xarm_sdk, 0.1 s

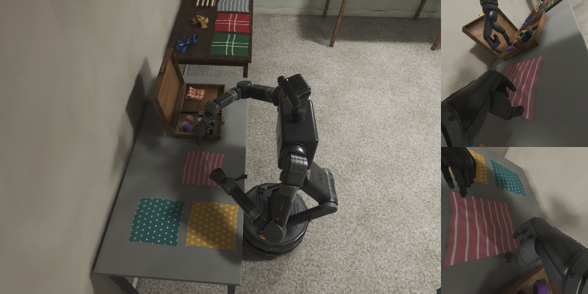R 500 -93 922, 0 -1 -100, 64 77 0, 23, tips 15 20 124, 15 74 126, 6 43 74, -10 40 66, -21 39 59. L 391 118 853, 16 -25 -95, -52 80 -30, 24, tips 15 -20 125, 15 -73 126, 7 -43 74, -10 -40 66, -21 -39 59. Base. Camera 287 1060 2336, 6 -62 -78, -100 -7 -2
right.set_servo_cartesian([500.0, -92.8, 921.7, -179.9, 0.4, 140.0])
right.set_gripper_position(207)
right.move_thumb(15.3, 20.2, 124.3)
right.move_index(15.2, 74.2, 125.7)
right.move_middle(6.1, 43.1, 73.9)
right.move_ring(-9.5, 40.0, 66.3)
right.move_little(-21.0, 38.7, 59.2)
left.set_servo_cartesian([390.8, 118.1, 852.9, -162.6, -0.1, -146.9])
left.set_gripper_position(211)
left.move_thumb(15.2, -19.5, 125.0)
left.move_index(15.0, -73.4, 125.8)
left.move_middle(6.6, -43.1, 73.7)
left.move_ring(-9.6, -39.9, 66.3)
left.move_little(-21.2, -39.3, 59.4)
base.move(0.0, 0.0, 0.0)

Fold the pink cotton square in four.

right.set_servo_cartesian([500.2, -92.9, 921.5, -179.9, 0.3, 140.0])
right.set_gripper_position(203)
right.move_thumb(15.1, 19.8, 124.3)
right.move_index(15.1, 73.8, 125.6)
right.move_middle(5.8, 43.3, 74.1)
right.move_ring(-9.6, 39.9, 66.5)
right.move_little(-20.8, 38.7, 59.2)
left.set_servo_cartesian([403.6, 116.5, 859.4, -166.0, -0.6, -142.0])
left.set_gripper_position(205)
left.move_thumb(15.1, -19.4, 124.9)
left.move_index(15.0, -73.6, 125.8)
left.move_ring(-9.6, -40.0, 66.5)
left.move_little(-21.0, -39.3, 59.2)
base.move(0.0, -0.1, 0.0)
